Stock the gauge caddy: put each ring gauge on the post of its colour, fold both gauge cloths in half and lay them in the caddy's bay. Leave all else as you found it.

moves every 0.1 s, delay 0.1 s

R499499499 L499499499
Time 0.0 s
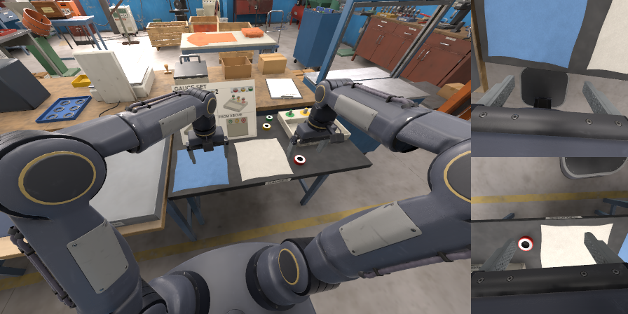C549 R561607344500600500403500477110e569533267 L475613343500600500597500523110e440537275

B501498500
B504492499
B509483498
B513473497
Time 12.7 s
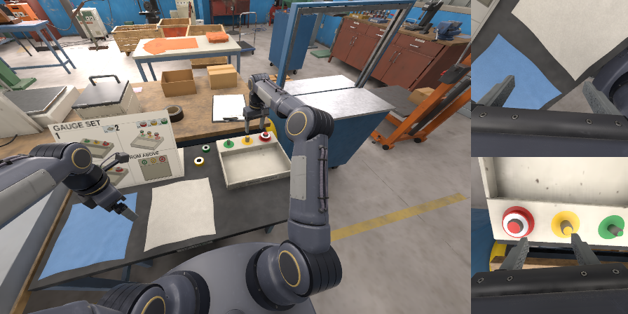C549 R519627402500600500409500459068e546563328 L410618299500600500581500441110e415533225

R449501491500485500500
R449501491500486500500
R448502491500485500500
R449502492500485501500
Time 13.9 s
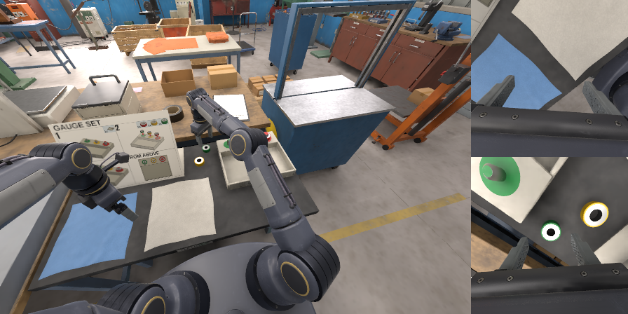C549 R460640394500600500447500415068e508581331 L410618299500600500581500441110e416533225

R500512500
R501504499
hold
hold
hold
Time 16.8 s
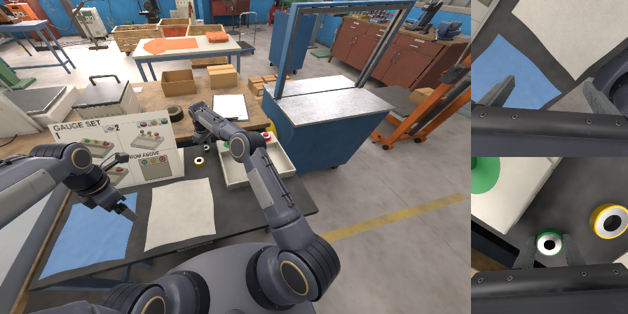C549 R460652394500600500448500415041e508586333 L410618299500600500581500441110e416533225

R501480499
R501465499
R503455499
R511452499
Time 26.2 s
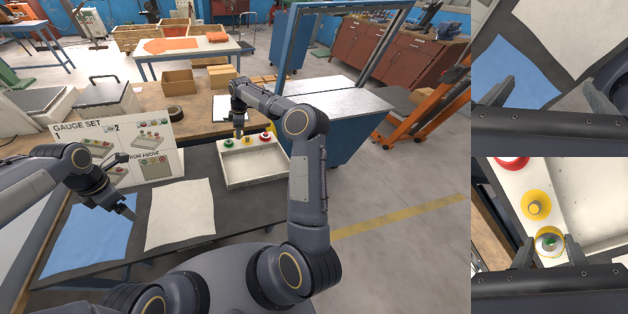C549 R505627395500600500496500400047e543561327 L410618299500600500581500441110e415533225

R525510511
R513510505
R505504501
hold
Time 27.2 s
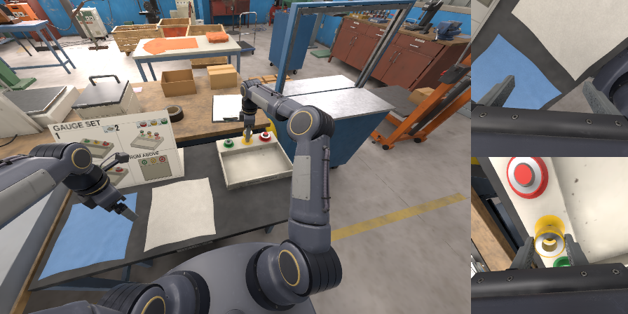C549 R514632399500600500496500400047e547563329 L410618299500600500581500441110e415533225

R500517498
R500516499
R500513499
R500507499
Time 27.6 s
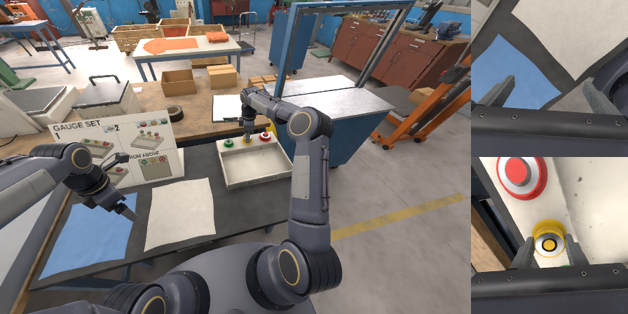C549 R514639399500600500496500400047e548565330 L410618299500600500581500441110e415533225

hold
hold
R500500499500500500518 L500500499500500500460
L500499499500500500460
L500499499500500500460
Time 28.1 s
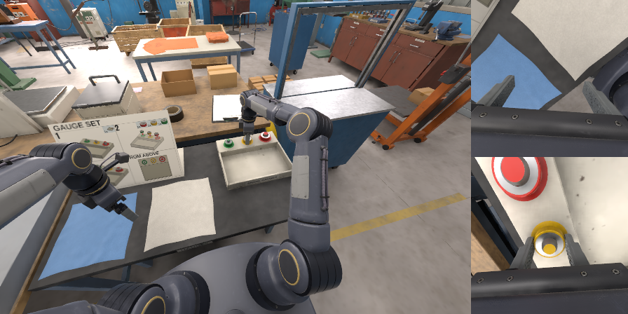C549 R514641399500600500496500400047e548566330 L410618299500600500581500441110e415533225

hold
L501500500501500500460
L501500500501500500462
L500499499
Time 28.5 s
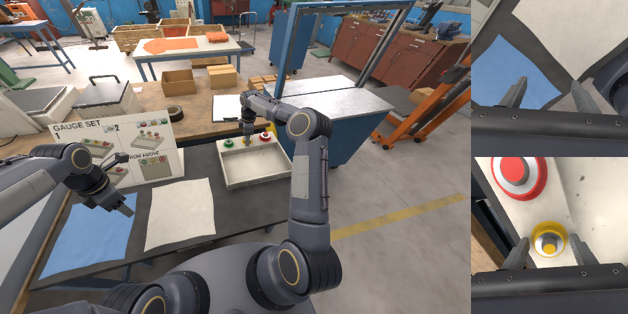C549 R514641399500600500496500400065e548566330 L410619299500600500581500441064e415533225

hold
hold
hold
R500491498 L501500499
R500477497
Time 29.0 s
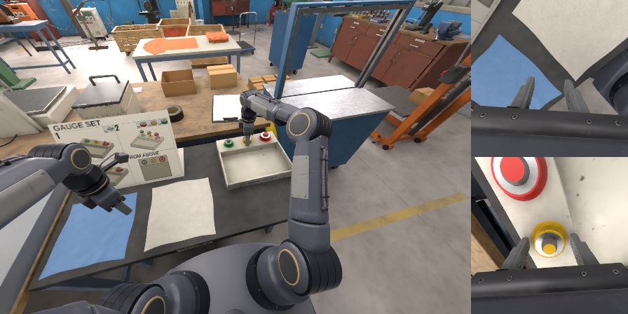C549 R514641399500600500496500400065e548566330 L410618299500600500581500441047e415534225

R494470488501498500500 L501501500500503500500
R486474472500497500500 L502503501500507500500
R479483459500496500500 L503505502500510500500
R476492453500496500500 L504506503500512501500
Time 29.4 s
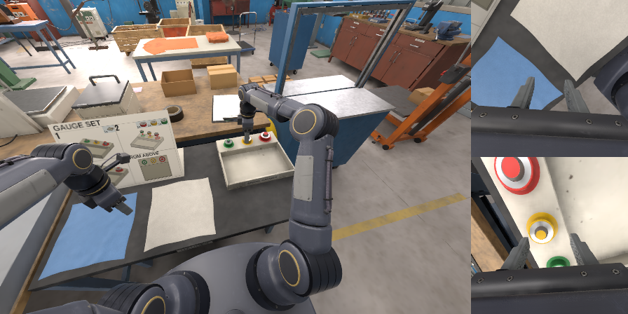C549 R511632394500600500498500400065e548559326 L410619299500600500578500437047e415533226

R475498451500496500500 L504507503500512501500
R475500451500496500500 L504507503500512500500
R474500450500495500500 L504506504500513500500
R474500450499495500500 L504506504500513500500
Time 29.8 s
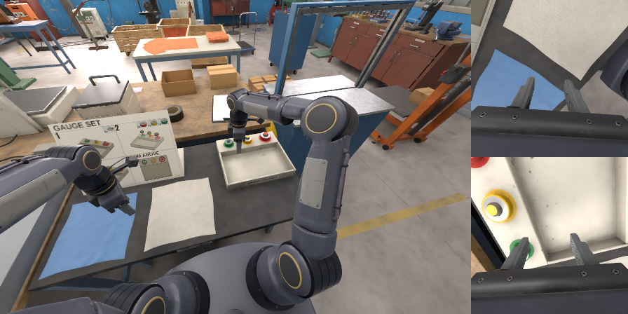C549 R500630374500600501504501400065e549549316 L412622301500600500566500425047e415533229

R474500450499496500500 L504507503500513500500
R475500452500496500500 L503507503501512500500
R475499451500496500500 L503506504501512500500
R474499450499495501500 L504506503500512500500
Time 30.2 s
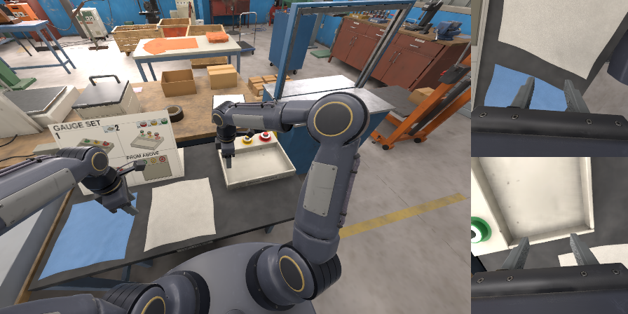C549 R489630354501600501511501401065e547544309 L413625303500600500551500414047e415533232

R475500452499495501500 L504506503500512500500
R476501453500496500500 L504506503500512500500
R476504453500496500500 L504510503500512500500
R478510456500496500500 L504516503500511500500
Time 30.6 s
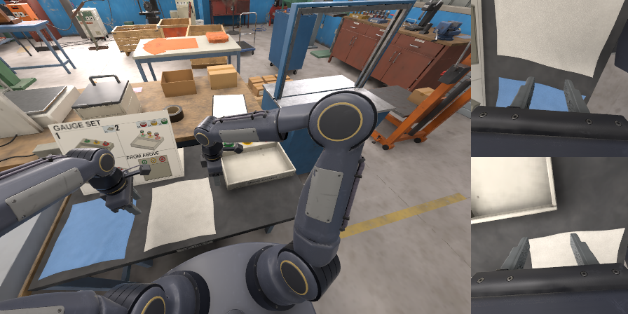C549 R478631333500600501518501402065e544540304 L415628305500600500534500406047e415533235

R483515466499497500500 L503520502500508500500
R490519480 L502522501500505500500
R496517490 L501517500
R499508496500499501500 L501508499
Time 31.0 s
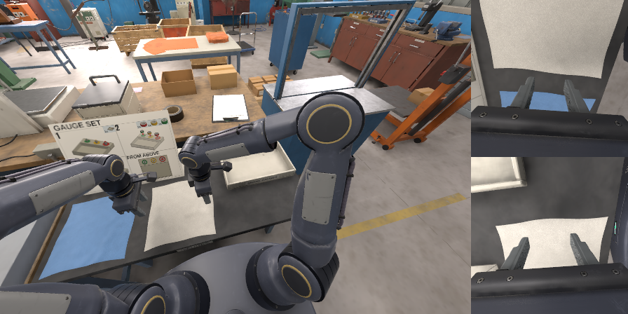C549 R471637319501600500522500402065e537540304 L416636306500600500522500402047e415533242

hold
hold
hold
R503515501500501500482 L502514501
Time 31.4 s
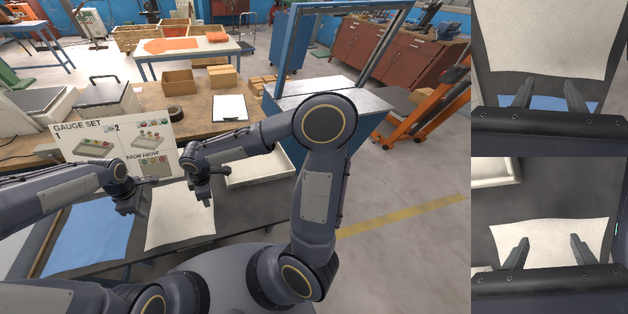C549 R470639318500600500523500403065e536540304 L416639306500600500522500402047e415533243

R504529502 L503529502501500500500
R504532502 L502532501
R503525500 L501525500
R502515499 L501515499
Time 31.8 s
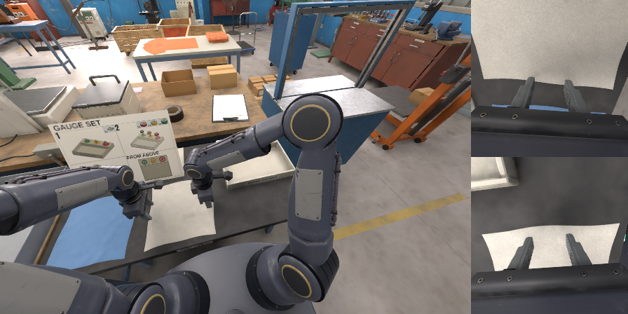C549 R471648319500600500522500402047e533543307 L417648307500600500522500402047e415534251

R501509499 L501509499
R500505499e498504505 L501505499
R500504500 L501503500
R501503500 L501502500
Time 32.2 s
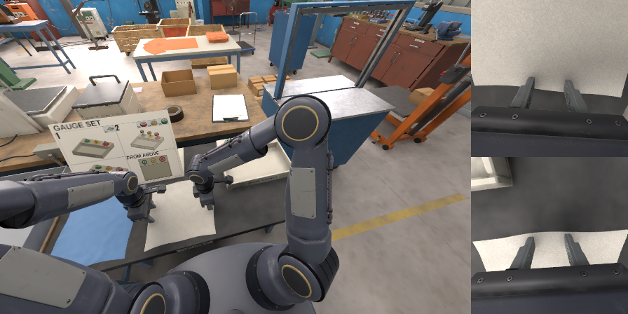C549 R471653319500600500522500402047e531545310 L417653307500600500522500402047e415535255

R501504500 L500502500
L501503500
hold
hold
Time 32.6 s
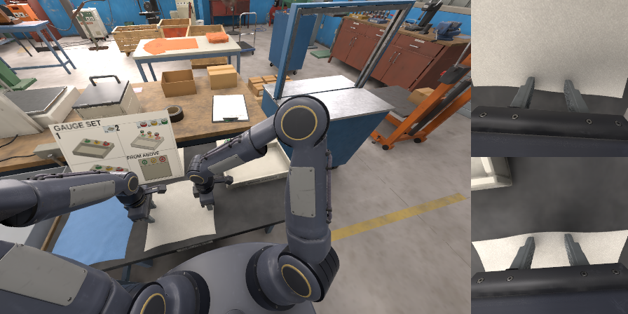C549 R471654319500600500522500402047e531545311 L416654307500600500522500402047e414535257

R501503500500500500490 L501502500500500500490
R501503500500500499490 L501501500500500500490
R501503500500500500490 L501501500500500500490
R501503499500500500490
R501503499500500500490 L501501499500500500490
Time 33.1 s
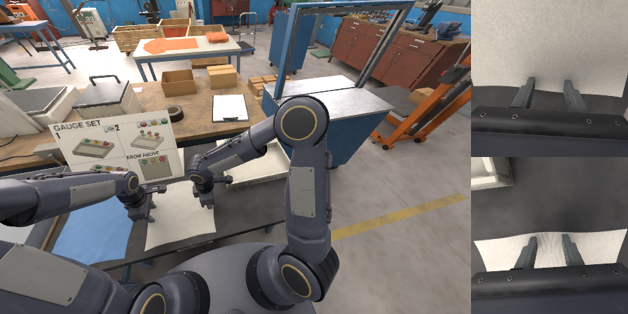C549 R471654319500600500522500402039e531545311 L417654307500600500522500402039e415535256

R501503499500500500490 L500501499500500500490
R501503499500500500490 L500501499500500500490
R502503499500500500490 L501501499500500500490
R502503499500500500490
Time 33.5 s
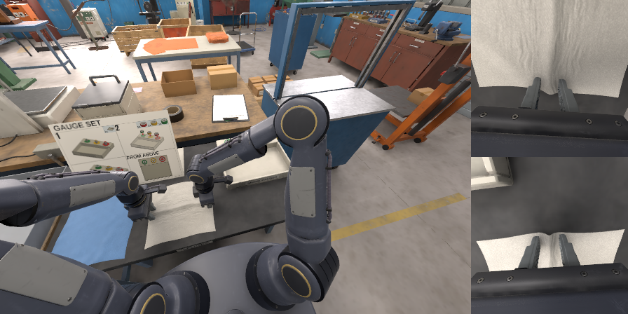C549 R471654319500600500522500402024e531545310 L416654307500600500522500402021e414535256

R502503499500500499497 L501501499500501500497
hold
hold
R502500499 L501499499
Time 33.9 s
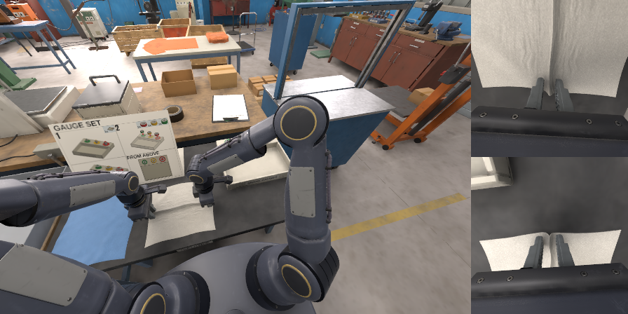C549 R471654319500600500522500402020e531545310 L417654307500600500521500402018e415535256

R502498499 L500497499
R501498499500501500497 L500497499
L501497499
hold
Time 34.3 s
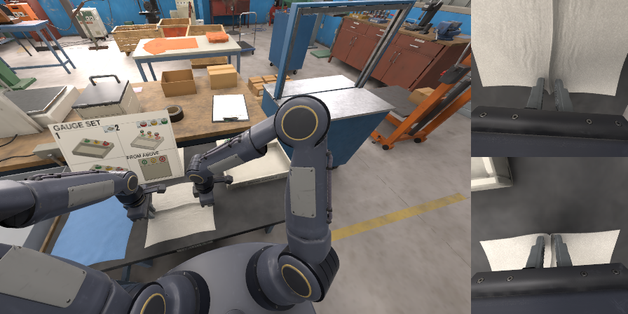C549 R471653319501600500521500402016e531545310 L417653307500600500521500402017e415535255

R501499500
hold
R501499499500500500484 L501499499500500500483
hold
R500500499
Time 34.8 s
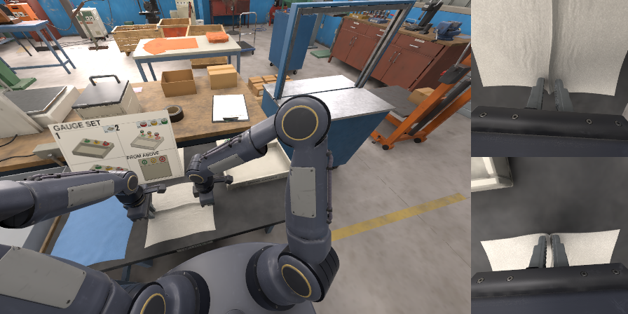C549 R471653319501600500521500402003e531545310 L417653307500600500521500402017e415535255

hold
hold
hold
hold
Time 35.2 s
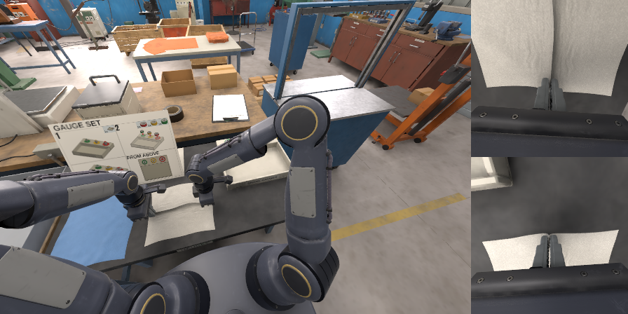C549 R471653319501600500521500402002e531545310 L417653306500600500521500402003e415535255

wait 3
L500500499
hold
hold
R501489499 L500490499
R501478499 L501479499
R502464499 L502465499
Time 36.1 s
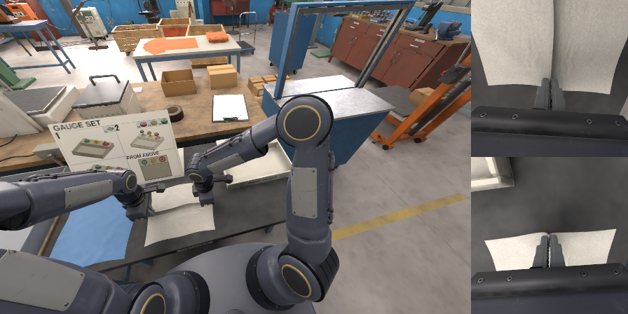C549 R471650318501600500521500402002e532544309 L417650306500600500521500402003e415535254

R503455500 L503456500
R507450501500500501500 L507450501
R512449502 L513449503
R518450504 L519450504
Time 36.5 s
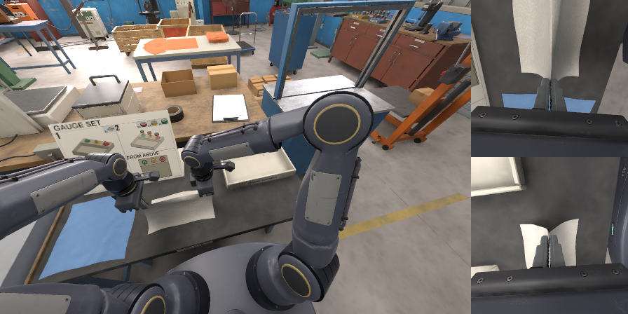C549 R473631319500600500521500402002e540539302 L419631307500600500521500402003e415533241

R524453506 L524453506
R532461509 L532461509
R540469514 L540469514
R546483518 L546483517
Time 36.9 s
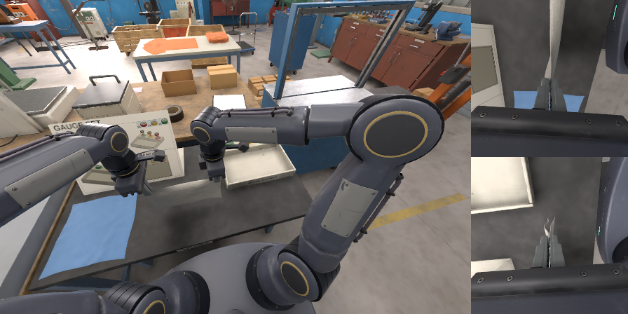C549 R485613323499600500521500402002e552535293 L430613310500600500521500402003e416532236

R548493521500499499500 L549494520500499500500
R550498522 L550499521
R551500522 L551500521
R549500521 L549499520
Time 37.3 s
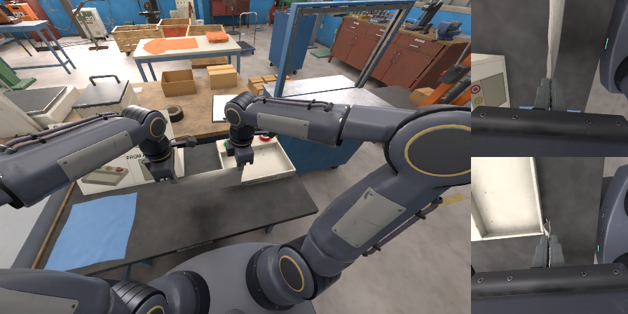C549 R505610331500600500522500403002e563534283 L450610319499600499522500402003e419532248

R549499521 L549499520
R550499522500499500500 L550500521501499500500
R550500522 L550500521
R549500521 L549500521
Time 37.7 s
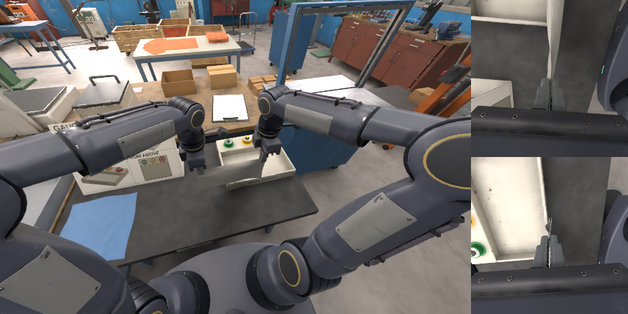C549 R526610341499600499523500403002e567534277 L471610328499600500523500403003e428533262

R549499522 L548500520500499499500
R546499520501499499500 L545500519e533510526
R542499518 L542500518
R534499515 L534499514
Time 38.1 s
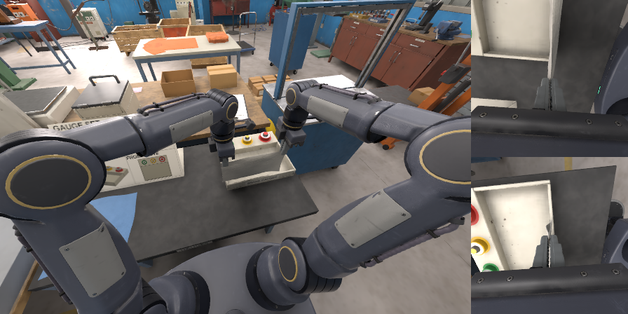C549 R546610350500600500524500403002e569534276 L491610336500600500524500403003e441537275

R524499510 L523499509
R511499504 L511499504
hold
hold
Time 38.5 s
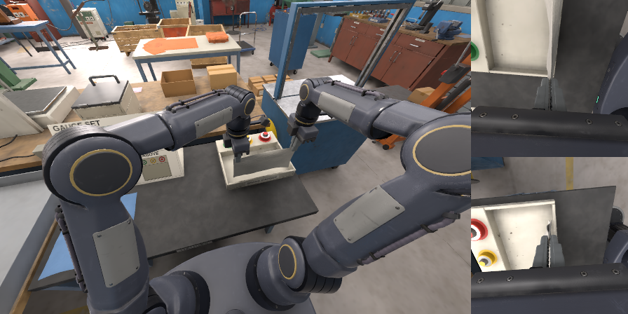C549 R555610353500600500524500403002e569535278 L500610340500600500524500403003e449540281

hold
hold
hold
R498499499 L498499498
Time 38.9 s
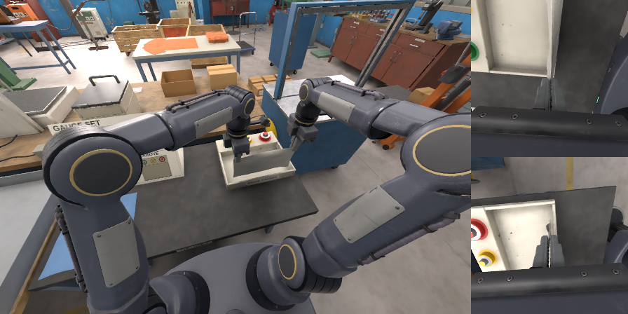C549 R554610353500600500524500403002e569535278 L500610340500600500524500403003e449540281

hold
L498499499
hold
L499500499
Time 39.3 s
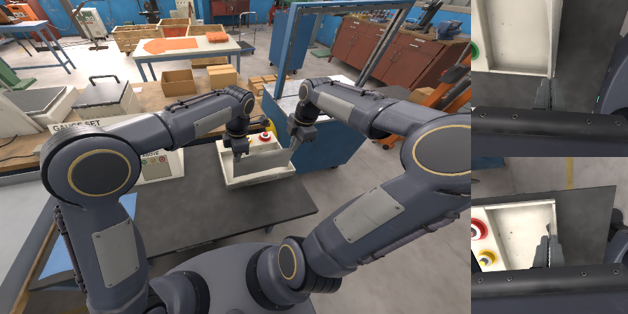C549 R554610353500600500524500403002e569535278 L499610340500600500524500403003e449540281

hold
hold
hold
hold
R499502499 L499502499
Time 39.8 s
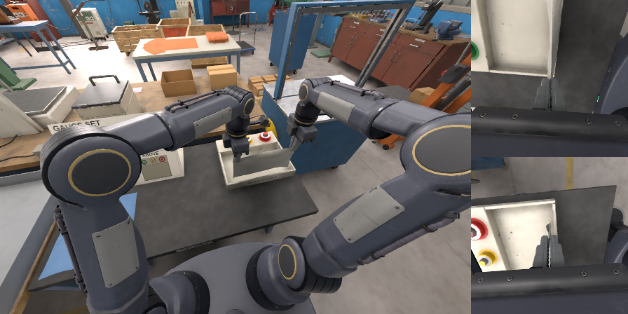C549 R554610353500600500524500403002e569535278 L499610340500600500524500403003e449540281

R499515499 L499514499
R499529501 L499529501
R497537509 L497537509
R494538519 L494539520
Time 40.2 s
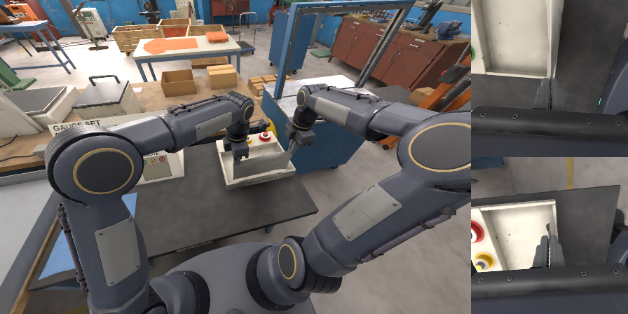C549 R554616354500600500524500403002e569535280 L499616340500600500524500403003e449541282

R492532530 L491533530
R490526536 L489526536
R490526536 L489526536
R491530533 L490530533
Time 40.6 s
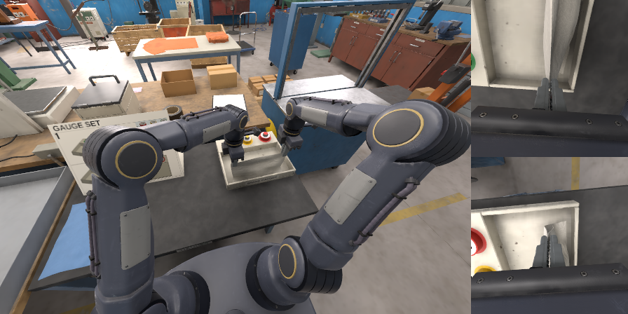C549 R551631365500600500524500403002e568541296 L496631352500600499524499403003e452549292

R491533532 L491533531
R491532530 L491533529
R493525523 L493526523
R495519516 L494519516
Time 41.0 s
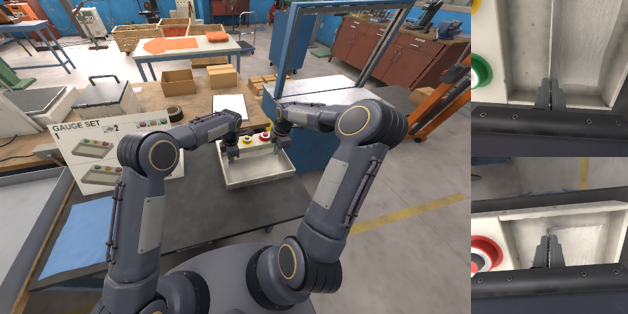C549 R548645379500600500524500403002e565550312 L493645365500600499524499403003e454560302

R497509508 L497509508
hold
R500499499
hold
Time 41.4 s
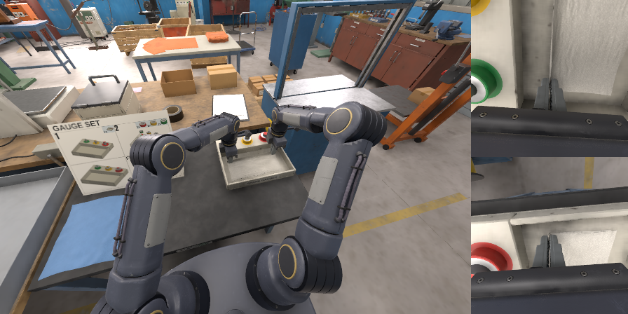C549 R546650384500600500524500403003e564554317 L492650370500600500524500403003e454565306

hold
hold
R499499499500500500511 L499499499500500500512
hold
hold
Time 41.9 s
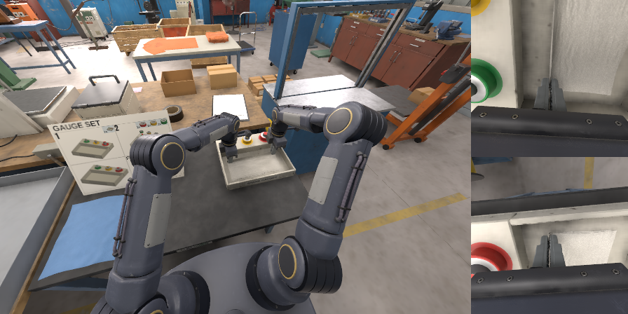C549 R546650384500600500524500403003e564554317 L492650370500600500524500403003e454565306

hold
hold
hold
R499498500 L499499500
R499497502 L499498503
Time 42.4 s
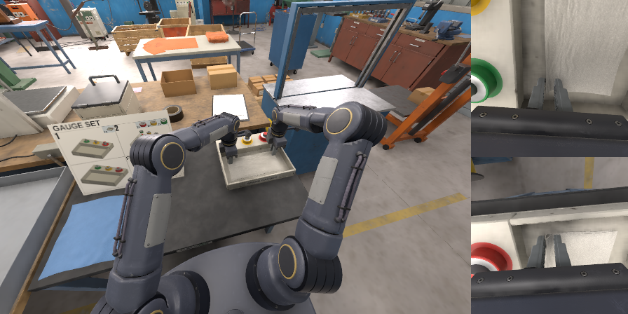C549 R546650384500600500524500403014e564554317 L492650370500600500524500403015e454565306

R498496504 L498496505
R498494505 L498494505
R498491505 L498490504
R498486505 L498486504
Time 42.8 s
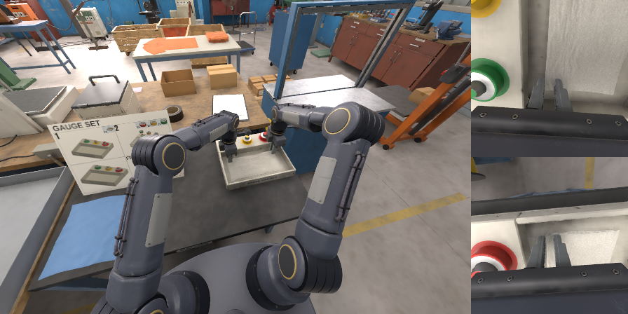C549 R546649386500600500524500403014e564555317 L491649372500600500524500403015e455566307

R496478502 L497478502
R494469498 L495469498
R485468490 L485468490
R470475481 L469476481
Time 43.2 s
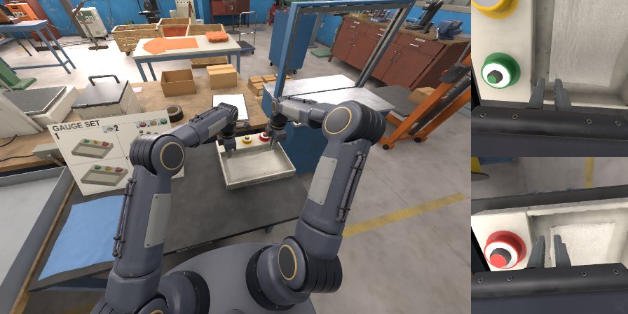C549 R545640387500600500524500403014e563553316 L490640373500600500524500403015e454564305

R458486474 L457487475
R453494472 L453493472
R453498471 L453497472
R453498471 L453498472
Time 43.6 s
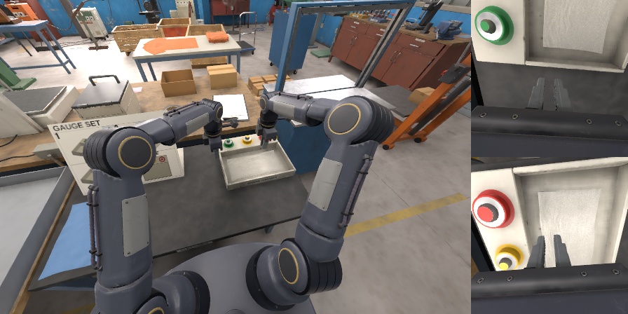C549 R529633378500600500524500403014e559547310 L475633365500600500524500403015e442552297

R452497471 L453499471
R452498471 L452498471
R453499471 L453498471
R453499471 L453498471
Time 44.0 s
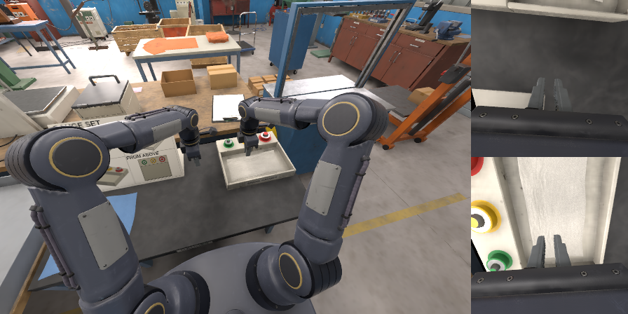C549 R509633367500600500524500403014e552544308 L455633353500600500524500403015e429544285

R453498471 L454498471
R453498471500501500500 L454498472
R453498471 L454498472
R453498471 L453498472500501501500
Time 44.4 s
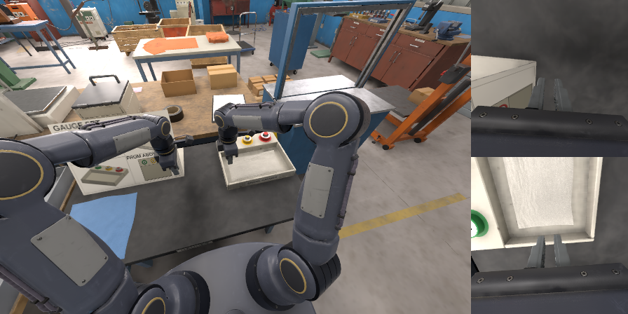C549 R489632355500600500524500403014e544542307 L435632342500600500524500403015e419540272

R454498472 L454498472
R454498472500500501500 L454498472
R454498472 L454498472
R453499471 L453498472
